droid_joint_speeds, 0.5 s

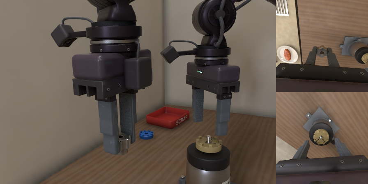R joints -46 142 57 128 -67 24 161, 380 -145 181, 0 0 -100, 25 -97 0, 70. L joints 123 -4 -126 67 -68 44 122, 560 -6 220, 0 0 -100, -59 -80 0, 28. Torso joints 731. Base. Camera 552 300 358, -6 -97 -23, -100 7 -3

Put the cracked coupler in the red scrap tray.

[0.00, 0.02, 0.01, 0.00, 0.01, 0.00, 0.02, 0.36, 0.00, 0.00, 0.00, 0.00, 0.00, 0.00, 0.00, 0.99, 0.000, 0.000, 0.000, 0.000]
